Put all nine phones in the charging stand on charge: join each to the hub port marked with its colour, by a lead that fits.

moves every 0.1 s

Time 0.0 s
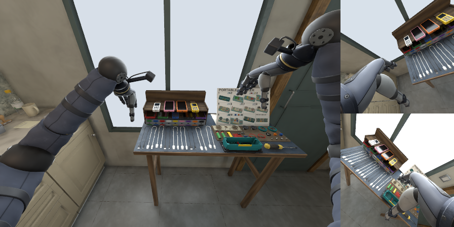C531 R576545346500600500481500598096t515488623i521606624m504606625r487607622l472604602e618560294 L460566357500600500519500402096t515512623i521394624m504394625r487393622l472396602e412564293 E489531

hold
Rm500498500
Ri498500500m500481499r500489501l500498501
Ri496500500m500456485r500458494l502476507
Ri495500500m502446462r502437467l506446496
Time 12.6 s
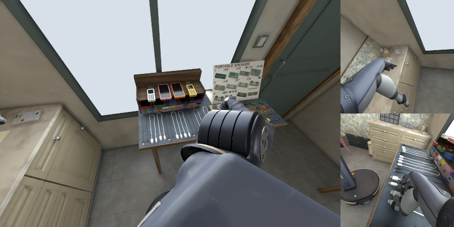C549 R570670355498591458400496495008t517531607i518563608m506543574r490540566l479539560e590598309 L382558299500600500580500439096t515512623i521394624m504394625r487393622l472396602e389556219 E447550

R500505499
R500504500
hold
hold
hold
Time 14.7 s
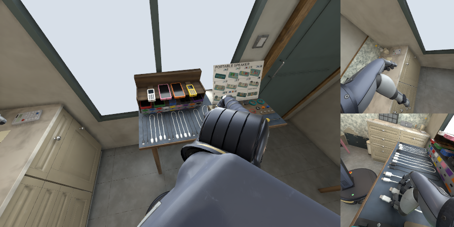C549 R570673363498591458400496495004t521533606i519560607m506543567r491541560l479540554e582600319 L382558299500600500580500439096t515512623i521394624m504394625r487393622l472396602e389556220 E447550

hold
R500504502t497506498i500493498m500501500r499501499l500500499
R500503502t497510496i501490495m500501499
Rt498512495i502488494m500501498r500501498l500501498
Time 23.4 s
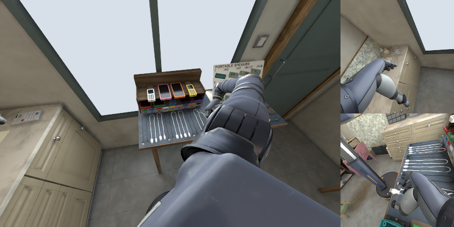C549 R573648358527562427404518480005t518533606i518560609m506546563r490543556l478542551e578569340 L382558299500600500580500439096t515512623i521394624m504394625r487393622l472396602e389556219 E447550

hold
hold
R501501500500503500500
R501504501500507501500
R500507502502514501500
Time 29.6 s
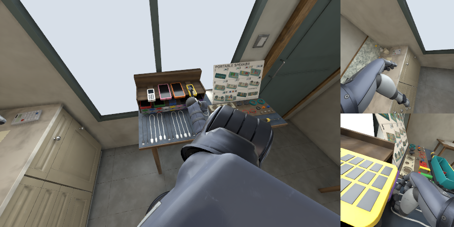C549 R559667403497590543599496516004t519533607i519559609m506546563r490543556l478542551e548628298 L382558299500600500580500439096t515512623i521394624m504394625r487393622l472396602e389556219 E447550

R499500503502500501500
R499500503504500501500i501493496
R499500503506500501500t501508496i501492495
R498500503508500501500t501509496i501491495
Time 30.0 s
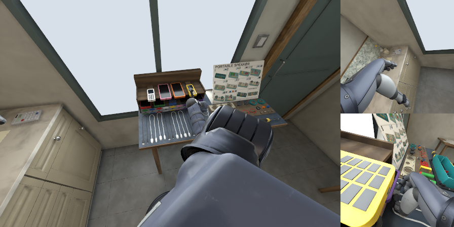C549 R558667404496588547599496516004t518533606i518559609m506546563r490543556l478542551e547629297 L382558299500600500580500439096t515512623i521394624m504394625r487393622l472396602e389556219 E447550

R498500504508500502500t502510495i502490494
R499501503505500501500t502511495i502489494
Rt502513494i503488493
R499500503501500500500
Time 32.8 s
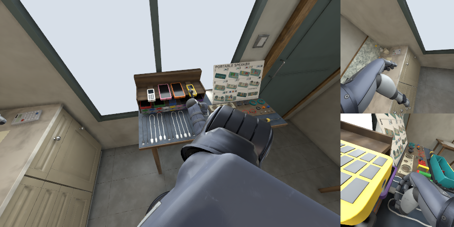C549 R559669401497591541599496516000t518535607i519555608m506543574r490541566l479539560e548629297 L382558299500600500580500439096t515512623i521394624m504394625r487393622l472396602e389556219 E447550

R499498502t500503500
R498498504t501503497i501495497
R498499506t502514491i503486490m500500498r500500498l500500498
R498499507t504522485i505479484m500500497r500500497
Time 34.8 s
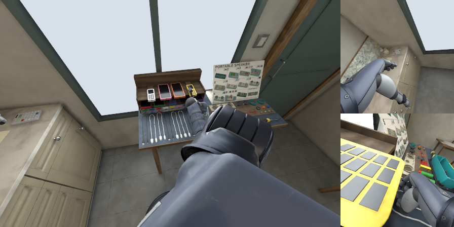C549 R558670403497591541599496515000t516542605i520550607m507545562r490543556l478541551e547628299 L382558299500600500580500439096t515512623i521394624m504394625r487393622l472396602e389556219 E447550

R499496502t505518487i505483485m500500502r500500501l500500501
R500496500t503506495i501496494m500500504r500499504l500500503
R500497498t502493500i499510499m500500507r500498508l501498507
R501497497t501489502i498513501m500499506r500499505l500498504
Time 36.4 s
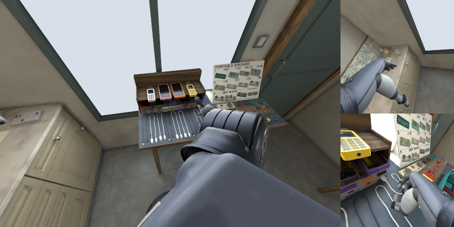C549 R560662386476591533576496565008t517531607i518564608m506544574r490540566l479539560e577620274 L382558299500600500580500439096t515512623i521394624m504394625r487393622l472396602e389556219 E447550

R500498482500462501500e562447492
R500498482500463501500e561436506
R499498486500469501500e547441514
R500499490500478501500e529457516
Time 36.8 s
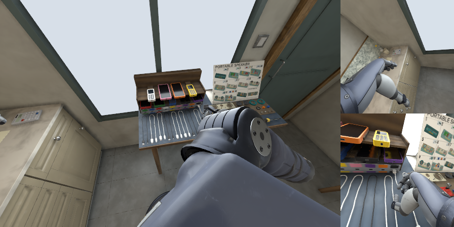C549 R559661377461591514525496597008t517531607i518564608m506544574r490540566l479539560e601596275 L382558299500600500580500439096t515512623i521394624m504394625r487393622l472396602e389556219 E447550

R499499493500483501500e521461520
R499499493500484500500e519456526
R499500493500484500500e512467522
R500500493500485500500e505485510
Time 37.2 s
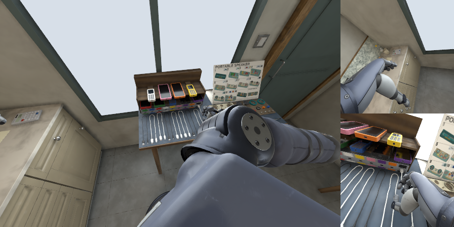C549 R559661373459591503500496600008t517531607i518564608m506544574r490540566l479539560e609580284 L382558299500600500580500439096t515512623i521394624m504394625r487393622l472396602e389556219 E447550

R500499493500485500500e501497502
R499499493500485500500e497510495
R498499494500485501500e493520489
R497499492500483501500e489527488
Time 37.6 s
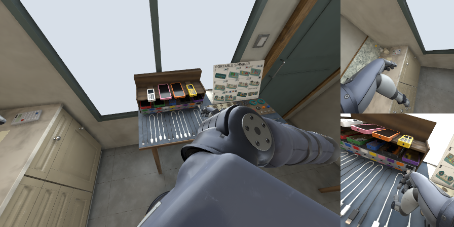C549 R558660370459591494478496597008t517531607i518564608m506544574r490540566l479539560e607583282 L382558299500600500580500439096t515512623i521394624m504394625r487393622l472396602e389556219 E447550

R498499489500475500500e483534492
R498500485500467500500e485528505
R497500484500463500500e491512519
R498500485500462500500e495501529
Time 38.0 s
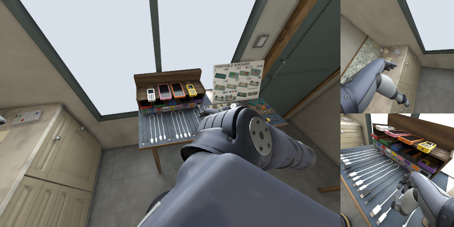C549 R558660364464591479443496582008t517531607i518564608m506544574r490540566l479539560e602594284 L382558299500600500580500439096t515512623i521394624m504394625r487393622l472396602e389556219 E447550

R499502484499462500500e496496533
R499504484499463500500
R499505485499464500500
R499507485499465499500
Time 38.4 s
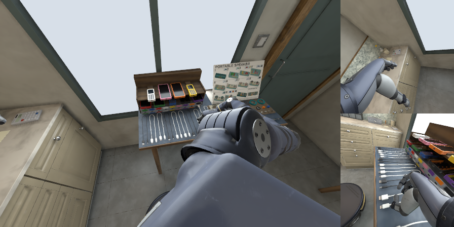C549 R557662356482591461405495532008t517531607i518564608m506544574r490540566l479539560e599593297 L382558299500600500580500439096t515512623i521394624m504394625r487393622l472396602e389556219 E447550

R499507487500468499500
R499506489500473499500
R500506492499480500500
R500506494499486500500
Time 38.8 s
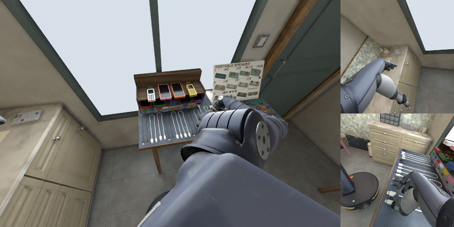C549 R558665351500590457400496491008t517531607i518564608m506544574r490540566l479539560e596592307 L382558299500600500580500439096t515512623i521394624m504394625r487393622l472396602e389556219 E447550

R500505497500492500500
R500505498
R500504499
R500502499500500499500
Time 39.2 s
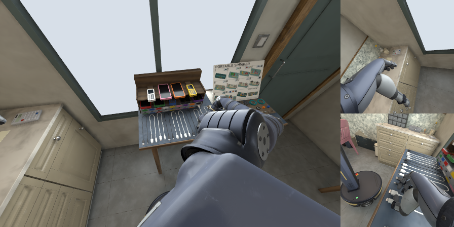C549 R558667350503590457401496484008t517531607i518564608m506544574r490540566l479539560e594593309 L382558299500600500580500439096t515512623i521394624m504394625r487393622l472396602e389556219 E447550

hold
hold
R498505496e501499500
R496509493
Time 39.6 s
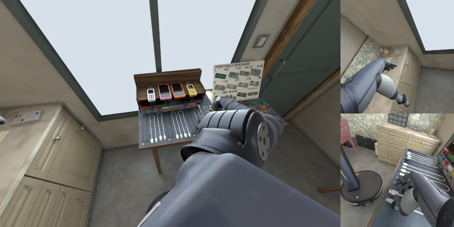C549 R558667350504590457401496484008t517531607i518564608m506544574r490540566l479539560e594592309 L382558299500600500580500439096t515512623i521394624m504394625r487393622l472396602e389556219 E447550

R497508495
R499507498
R500506499
R500504500
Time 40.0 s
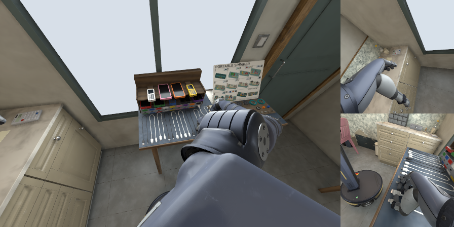C549 R557671348504590457401496484008t518531606i518564608m506544574r490540566l479539560e594594309 L382558299500600500580500439096t515512623i521394624m504394625r487393622l472396602e389556219 E447550

hold
hold
hold
Rt499504501i500495500
hold
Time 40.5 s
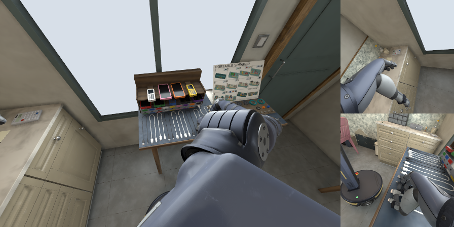C549 R557671348504590458401497484006t518532606i518563608m506544574r490540566l479539560e594594309 L382558299500600500580500439096t515512623i521394624m504394625r487393622l472396602e389556219 E447550

R500503500i501495500
Rt499498500i500499499
Rt499500499i501497498m500500498r500501498l500500498
Rt499501499m500500497r500500497
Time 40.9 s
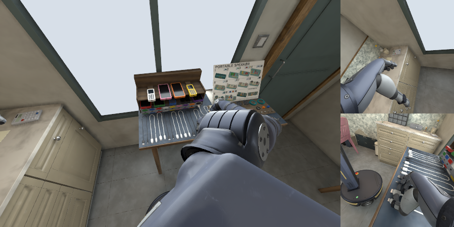C549 R557671348504591458401497484004t519533606i518560608m506544574r490540566l479539559e594594309 L382558299500600500580500439096t515512623i521394624m504394625r487393622l472396602e389556219 E447550

R500502502m500500497r500500497l501500497
R499502505i500497499m500500497r500500497
R498502511m500500497r500500497l501500498
R497502517m500500497l500500498
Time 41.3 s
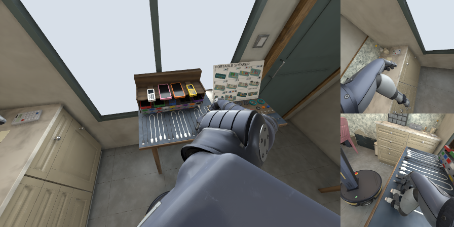C549 R556671352504590458401497484004t519533606i518560608m506544569r490540561l479539556e592594311 L382558299500600500580500439096t515512623i521394624m504394625r487393622l472396602e389556220 E447550

R497504518
R498507515t499502499m500500498r500501498l500501498
R499507510
hold
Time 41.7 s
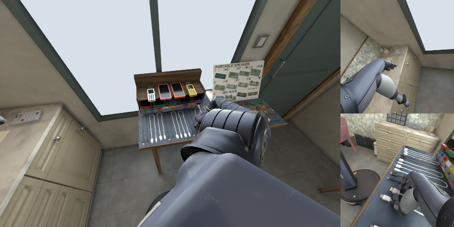C549 R555673357504590457401496484004t520533606i518560607m506544567r490541559l479540554e587596317 L382558299500600500580500439096t515512623i521394624m504394625r487393622l472396602e389556220 E447550

R500504502
hold
hold
Rt498505498i501494498r499501500
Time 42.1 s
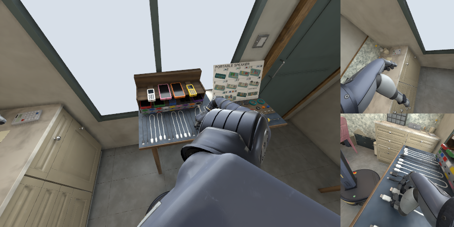C549 R555673357504590458401496484004t520533606i518560607m506544567r490541559l479541554e587596317 L382558299500600500580500439096t515512623i521394624m504394625r487393622l472396602e389556220 E447550

R500503501t498509496i502490496m500501499r499501499
Rt498511495i502488495m500501498l500501499
R500502501m500501498r500501498l500501498
R500501501m500500498
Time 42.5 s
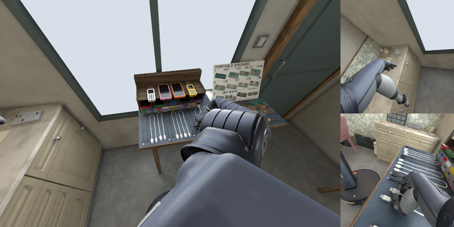C549 R555673357504590458401496484004t520533606i518560608m506545565r490542557l478541552e587596317 L382558299500600500580500439096t515512623i521394624m504394625r487393622l472396602e389556220 E447550

R500501501t499512495m500500498r500501498
R500500501
R500498501
R500497501
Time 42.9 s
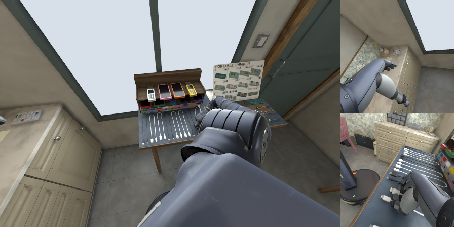C549 R555672357504590458401496484004t519533606i518560608m506545563r490543556l478542552e587595316 L382558299500600500580500439096t515512623i521394624m504394625r487393622l472396602e389556219 E447550

R500496500t499509496i502491495r500501499l500500499
R500495500t499506498i501493497
R500494500
R500492500500502500500t500506497
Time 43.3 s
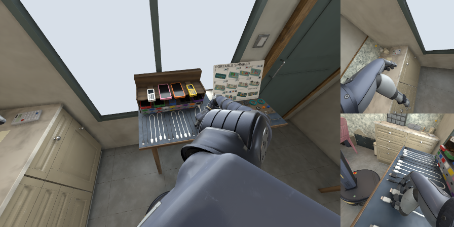C549 R555670357504590458401496484004t518533607i518560609m506545563r490543556l478542551e588595316 L382558299500600500580500439096t515512623i521394624m504394625r487393622l472396602e389556219 E447550

R500491500500506500500
R501490499500514501500
R501489499500522501500
R501490500500528500500
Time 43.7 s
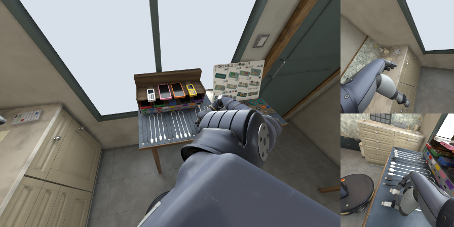C549 R555665357492590458401496510004t518533607i518559609m506545563r490543556l478542551e594593309 L382558299500600500580500439096t515512623i521394624m504394625r487393622l472396602e389556219 E447550

R501492502500531500500e516499467
R500494505500531500500t500508496i501492495
R499495508500531500500t500507497i501493496
R498495510500531500500
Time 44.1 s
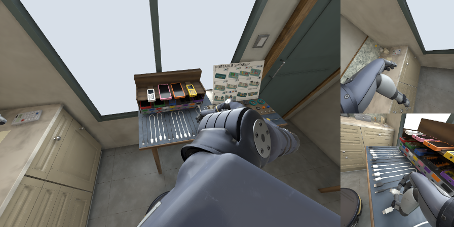C549 R554663359476590465413496550004t518533607i518559609m506545563r490543556l478542551e599594295 L382558299500600500580500439096t515512623i521394624m504394625r487393622l472396602e389556219 E447550

R498496511500531500500
R498497512500532500500e506500474
R497497513501532500500i502492495e502504474
R497498513500531500500t501509496i502491495e498508475
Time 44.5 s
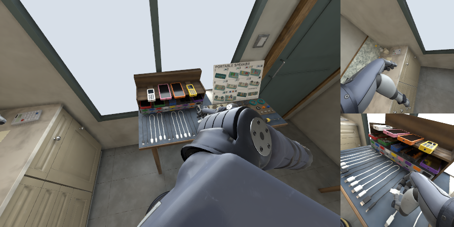C549 R552661366461590482452496587004t518533607i518559608m506545563r490543556l478542551e601595283 L382558299500600500580500439096t515512623i521394624m504394625r487393622l472396602e389556219 E447550

R497499512500531500500t501510495i502490494e494512477
R497499512500531500500t501511494i502489493e490516477
R496499511500532500500t501513494i502488493e484521478
R497500511501532500500e472532478
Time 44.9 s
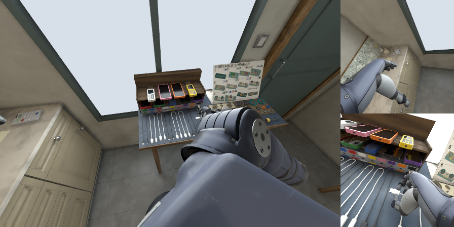C549 R551661372457590502497497600004t518533607i518559608m506545563r490543556l478542551e597602273 L382558299500600500580500439096t515512623i521394624m504394625r487393622l472396602e389556219 E447550

R497502512501532500500e457544479
R497503512500532500500e446547484
R496504512499532500500e449538493
R496504512499532500500e458527502
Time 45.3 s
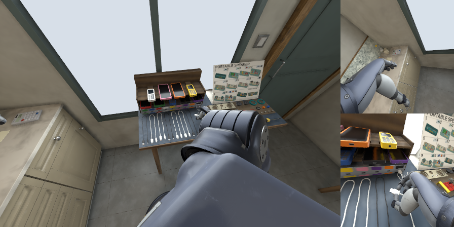C549 R550661378461590520539496592004t518533607i518559608m506545563r490543556l478542551e577620266 L382558299500600500580500439096t515512623i521394624m504394625r487393622l472396602e389556219 E447550

R496505512499532499500e465521509
R496506512499532499500e469517515
R496506513500532499500e473513522
R496507513500531499500e479509528
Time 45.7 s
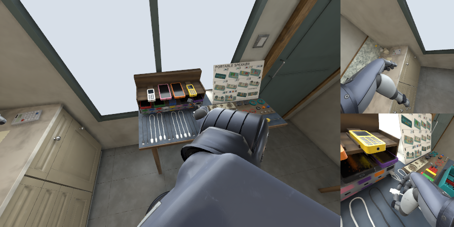C549 R548664385477590537581496559004t518533607i518559608m506545563r490543556l478542551e563627272 L382558299500600500580500439096t515512623i521394624m504394625r487393622l472396602e389556219 E447550

R496507513499530499500e482506532
R497506512499527500500e476506530
R497505511500523500500e471506525
R497505509500517499500t500511494i502489494e474504519
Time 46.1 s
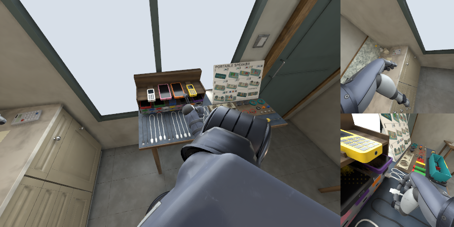C549 R548666390493590543597496524004t518533607i518559608m506545563r490543555l478542551e553630284 L382558299500600500580500439096t515512623i521394624m504394625r487393622l472396602e389556219 E447550

R498503507499511499500t500507496i501493496
R498502507499506500500t500506497i501494497
R499501507500503500500
R500500506
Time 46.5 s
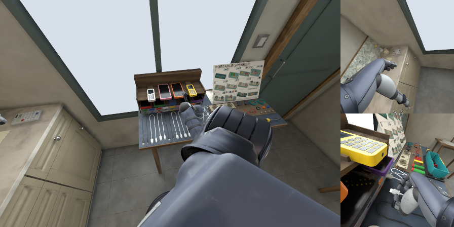C549 R547667393497590543599496516004t518533607i518559608m506545563r490543556l478542551e547630290 L382558299500600500580500439096t515512623i521394624m504394625r487393622l472396602e389556219 E447550

R500500505
R499500503
hold
R500500500
hold
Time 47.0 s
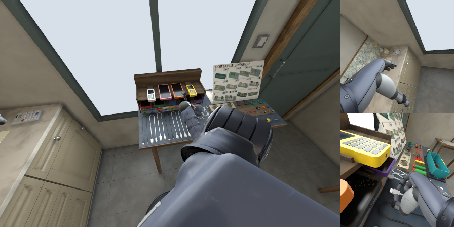C549 R547667394497590543599496516004t518533607i518559608m506545563r490543556l478542551e546630292 L382558299500600500580500439096t515512623i521394624m504394625r487393622l472396602e389556219 E447550

hold
R499500508500501500500
R497500515
R497500514
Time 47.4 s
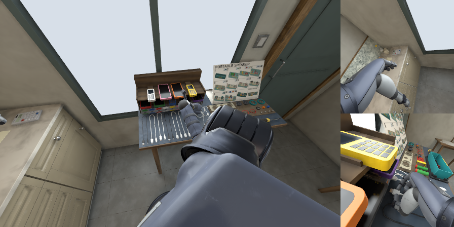C549 R546667398497590543599496515004t518533607i518559608m506545563r490543556l478542551e545630295 L382558299500600500580500439096t515512623i521394624m504394625r487393622l472396602e389556219 E447550

R498501509
R499500506
R499499503
R499500502
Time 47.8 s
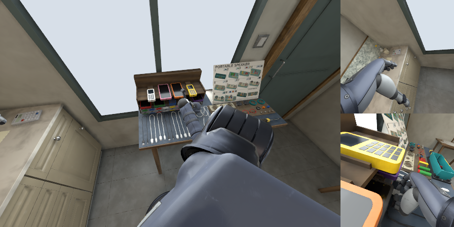C549 R546667401497590543599496515004t518533607i518559608m506545563r490543555l478542551e544629298 L382558299500600500580500439096t515512623i521394624m504394625r487393622l472396602e389556219 E447550

R499500503
R499500503501500500500
R499500503502500501500
R499500503504500501500t501507496i501493496
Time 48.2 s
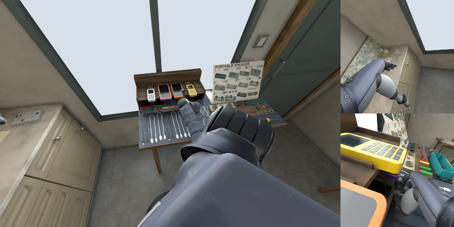C549 R545668402497590544599496515004t517533607i518559608m506545563r490543556l478542551e543629298 L382558299500600500580500439096t515512623i521394624m504394625r487393622l472396602e389556219 E447550

R499500504506500501500t502509496i502492496
R499501504508500502500t502510496i502490495
R499500504509500502500t502511495i502489494
Rt502512494i502488493
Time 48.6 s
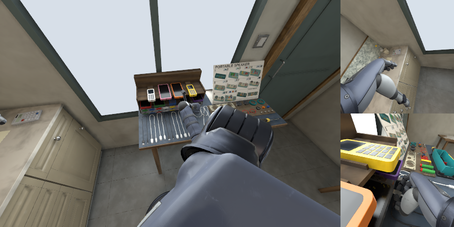C549 R545668403495584554599497514004t517533607i518559608m506545563r490543556l478542551e544630296 L382558299500600500580500439096t515512623i521394624m504394625r487393622l472396602e389556219 E447550

R500499503502500500500t502513493
R500500503
hold
hold
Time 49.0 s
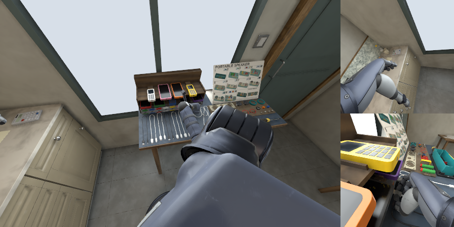C549 R545668403495583555599496514004t517533607i518559608m506545563r490543555l478542551e544630295 L382558299500600500580500439096t515512623i521394624m504394625r487393622l472396602e389556219 E447550

R500500501
R500500501499500500500
R500499501494500499500
R500497501490500498500
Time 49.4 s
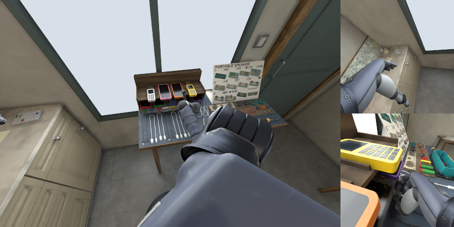C549 R545667403496586550599496514004t517533607i518559608m506545563r490543555l478542551e543630296 L382558299500600500580500439096t515512623i521394624m504394625r487393622l472396602e389556219 E447550

R500497502493500499500
Rt502511494i502490495
R500498502t502513493i502489494
Ri502488494
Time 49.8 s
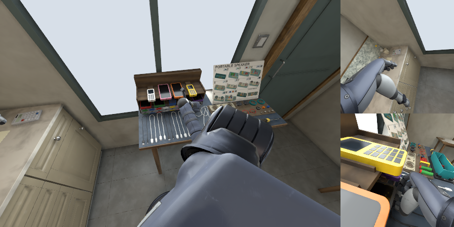C549 R545667403496589546599497514004t518533607i518559608m506545563r490543555l478542551e543629299 L382558299500600500580500439096t515512623i521394624m504394625r487393622l472396602e389556219 E447550

R500499503
R500500504
hold
hold
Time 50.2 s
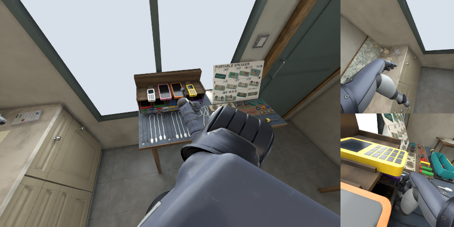C549 R545667403496589546599497514004t517533607i518559608m506545563r490543555l478542551e542629299 L382558299500600500580500439096t515512623i521394624m504394625r487393622l472396602e389556220 E447550

R501500503499499503500
R501500504499498507500
R502500504499497509500e508499501
R502500504499497508500
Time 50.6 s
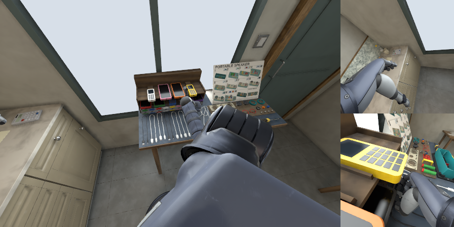C549 R545667404486589544598507517004t517533607i518559608m506545563r490543555l478542551e544629299 L382558299500600500580500439096t515512623i521394624m504394625r487393622l472396602e389556219 E447550

R500500503501499498500
R499500503502500487500
R498500503503500483500
R498500502503500484500
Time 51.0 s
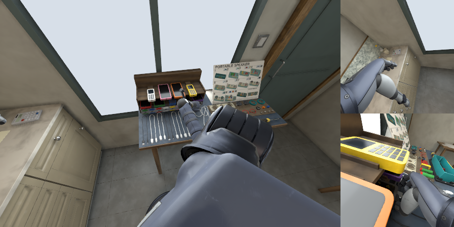C549 R545667404499589546598492518004t517533607i518559608m506545563r490543555l478542551e544629299 L382558299500600500580500439096t515512623i521394624m504394625r487393622l472396602e389556219 E447550

R499500502502500493500
R500500503500500503500
R501500503499500508500
R501499503499499509500
